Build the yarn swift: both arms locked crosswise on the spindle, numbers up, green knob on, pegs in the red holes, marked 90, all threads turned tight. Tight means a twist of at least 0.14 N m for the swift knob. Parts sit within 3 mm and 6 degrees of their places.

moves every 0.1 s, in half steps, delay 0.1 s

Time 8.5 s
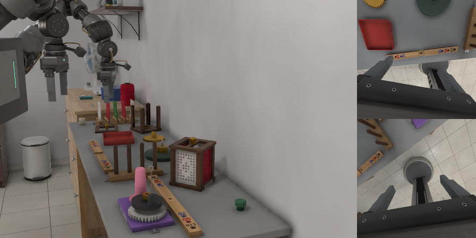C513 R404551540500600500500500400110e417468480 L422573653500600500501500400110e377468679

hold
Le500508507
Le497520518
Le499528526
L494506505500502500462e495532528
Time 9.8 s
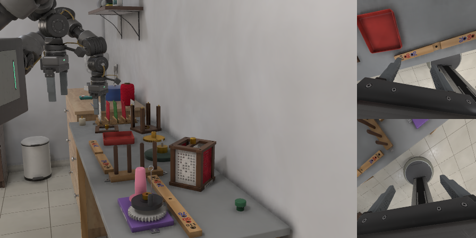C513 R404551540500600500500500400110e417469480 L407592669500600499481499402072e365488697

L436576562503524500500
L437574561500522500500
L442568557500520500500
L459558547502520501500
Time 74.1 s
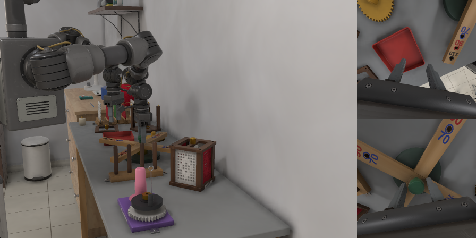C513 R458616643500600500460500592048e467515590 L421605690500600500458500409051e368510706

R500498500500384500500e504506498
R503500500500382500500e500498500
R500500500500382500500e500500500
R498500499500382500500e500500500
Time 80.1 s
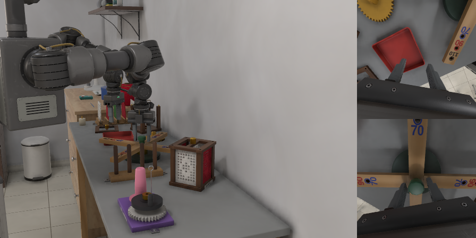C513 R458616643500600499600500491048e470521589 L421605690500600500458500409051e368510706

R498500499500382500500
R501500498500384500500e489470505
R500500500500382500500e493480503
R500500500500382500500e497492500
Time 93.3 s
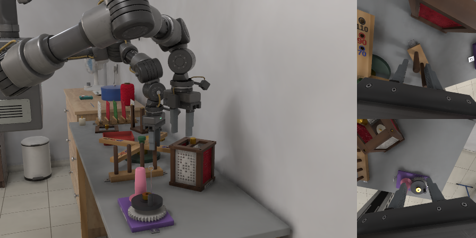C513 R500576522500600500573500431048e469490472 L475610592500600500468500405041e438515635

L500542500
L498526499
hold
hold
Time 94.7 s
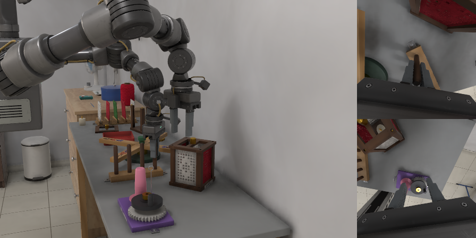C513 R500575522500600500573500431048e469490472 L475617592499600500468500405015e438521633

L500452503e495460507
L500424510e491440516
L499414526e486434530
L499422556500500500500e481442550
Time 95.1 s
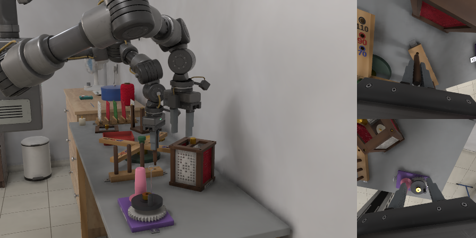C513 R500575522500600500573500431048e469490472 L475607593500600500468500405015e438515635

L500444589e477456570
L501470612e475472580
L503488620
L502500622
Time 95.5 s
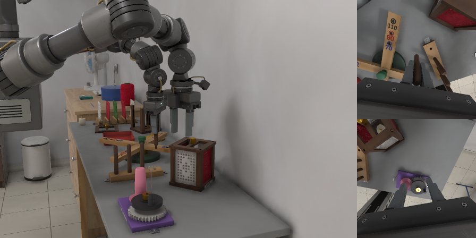C513 R500575522500600500573500431048e469490472 L475597610500600500468500405015e433506647

L501500619
L501500619
L501500619
L501500619e468492556
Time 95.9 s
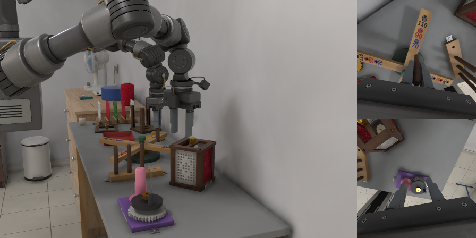C513 R500575522500600500573500431048e469490472 L476597633500600500468500405015e428506662

L502500622
L503498620
L502498617
L501500612
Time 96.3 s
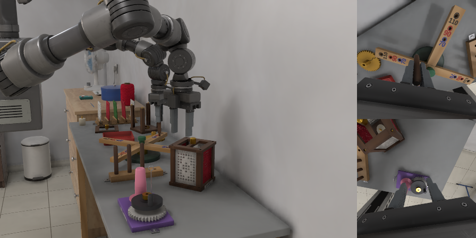C513 R500575522500600500573500431048e469490472 L477597659500600500468500405015e421505674

L501500602
L501500582
L501498560
L501500533
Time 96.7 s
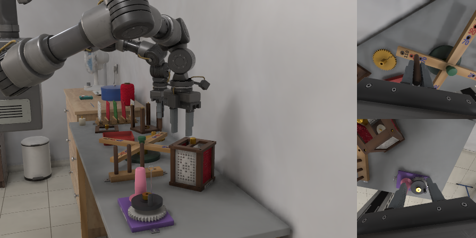C513 R500575522500600500573500431048e469490472 L477597675500600500468500405015e418507678

hold
L500500500
hold
hold
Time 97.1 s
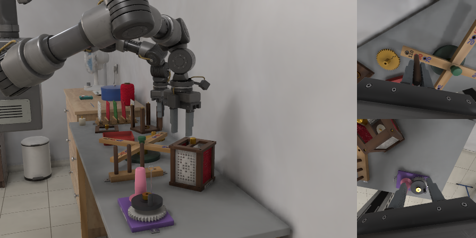C513 R500575522500600500573500431048e469490472 L477598678500600500468500405015e418507678

L493506503
L487512505
L485516504
L488512503
L493512503
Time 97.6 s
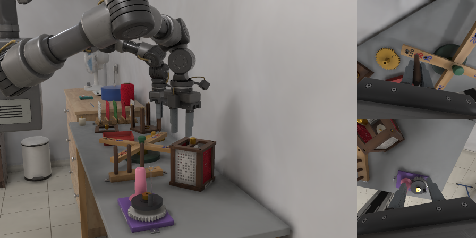C513 R500575522500600500573500431048e469490472 L475599678500600500468500405015e417508680

L497512500
L500512497
L501510498
L500508500
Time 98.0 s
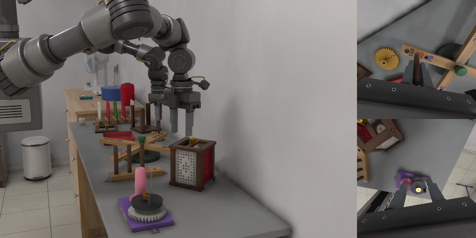C513 R500575522500600500573500431048e469490472 L474602679500600500468500405015e417509681

L499506502
L497506500
L500508500
L500514500
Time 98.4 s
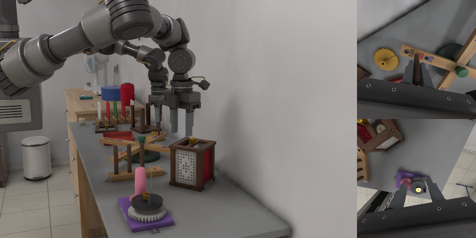C513 R500575522500600500573500431048e469490472 L474603679500600500468500405015e417511681

L500516500
L500512500
hold
hold
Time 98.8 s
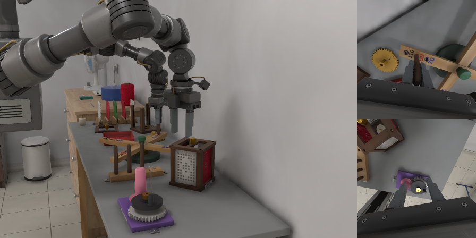C513 R500576522500600500573500431048e469490472 L474606679500600500468500405015e417512681

hold
L500500500501500498521
hold
L500500500500500500500
hold
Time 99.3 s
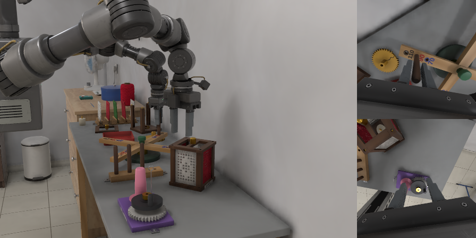C513 R500575522500600500573500431048e469490472 L474606679500600501468501405030e417512682

L498500499
hold
hold
hold
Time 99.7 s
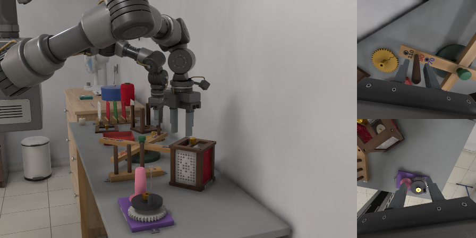C513 R500575522500600500573500431048e469490472 L474606678500600501468500405036e417512681

hold
hold
hold
hold
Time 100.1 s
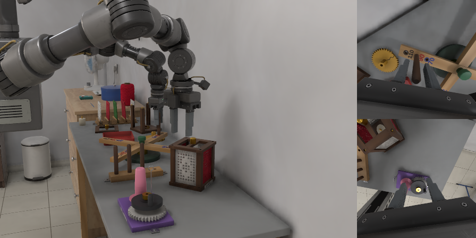C513 R500575522500600500573500431048e469490472 L474606679500600501468500405036e417512681

hold
hold
hold
hold
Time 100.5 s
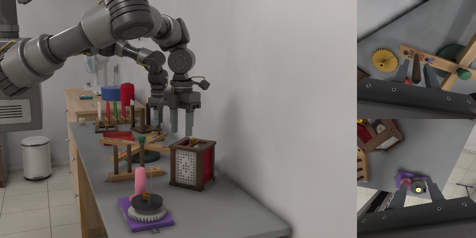C513 R500575522500600500573500431048e469490472 L474606679500600501468500405036e417512681

hold
hold
hold
hold
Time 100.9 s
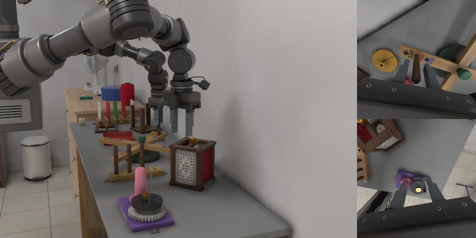C513 R500575522500600500573500431048e469490472 L474606679500600501468500405036e417512681

L500478500500504500500
L500452500500510500500
L500420500500518500500
L498402496500520500504
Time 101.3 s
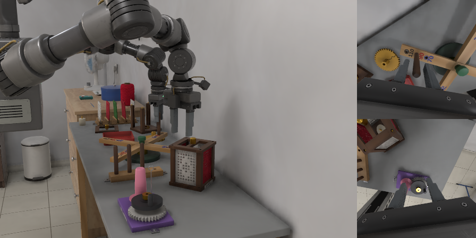C513 R500576522500600500573500431048e469490472 L474600679500600500464500407036e416510681

L497402473500518500500
L494420447500514500500e490440483
L490460414500516500500e500460480
L488496393500522500500e511482478
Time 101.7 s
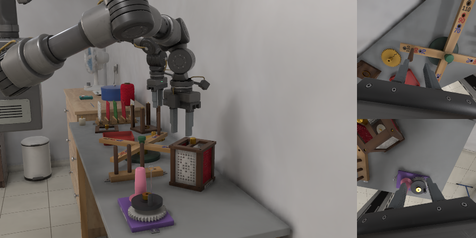C513 R500575522500600500573500431048e469490472 L474583672501600501454501411036e414498680

L487520380499546502500e520494472
L487524380499572502500
L487522380500586500500
L484520378500590500500
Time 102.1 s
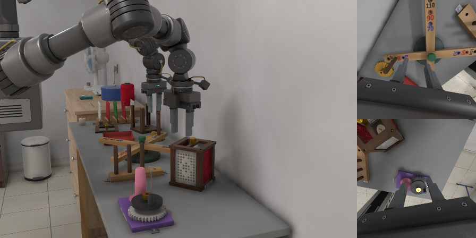C513 R500575522500600500573500431048e470490472 L471586650500600500426500433040e417495674

L484520378500590500500
L486520379499590502500e534492431
L487522380499590502500e536494422
L487522380500590500500e534494418
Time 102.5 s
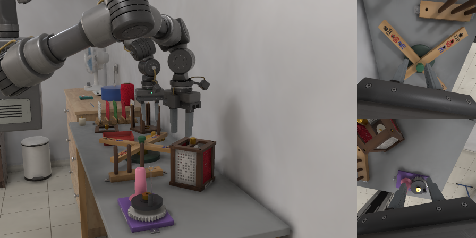C513 R500575522500600500573500431048e470490472 L468590626500600501401500487040e423494663

L486522379500590500500e532498414
L484520381500586500500e530500410
L487518387500566500500e526506413
L488518396498544499500e521510422
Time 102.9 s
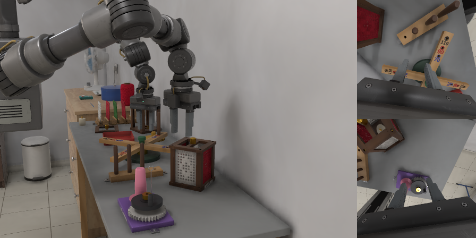C513 R500575522500600500573500431048e469490472 L465595600500600501413500549040e431493642

L491514420497524500500
L493510441499516502500
L496506468
hold
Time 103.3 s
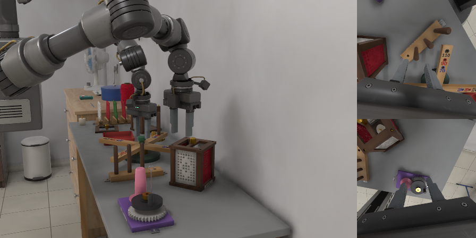C513 R500575522500600500573500431048e469490472 L463597588500600501420499559040e433495633

hold
hold
hold
hold
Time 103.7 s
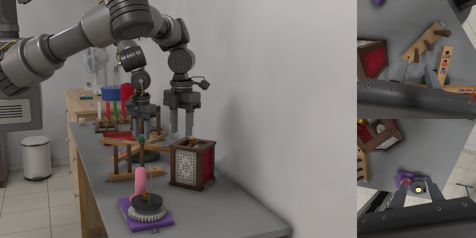C513 R500575522500600500573500431048e469490472 L463597587500600501420499559040e433495632

L499518502
L499536504
L499550504
L500552503
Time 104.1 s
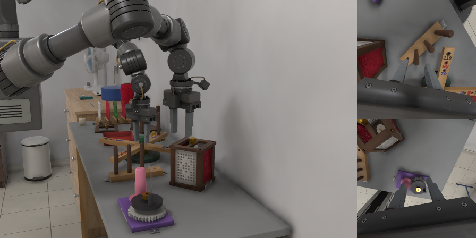C513 R500575522500600500573500431048e469490472 L463602588500600500420499559040e434498632

L499556502
L500554500
L500550500
L500542500e508544506
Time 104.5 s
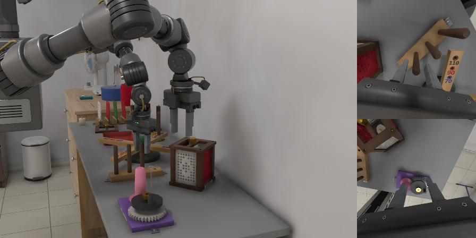C513 R500575522500600500573500431048e469490472 L463612588499600501420499559040e436506631

L500526500e506536509
Le503518507
hold
hold
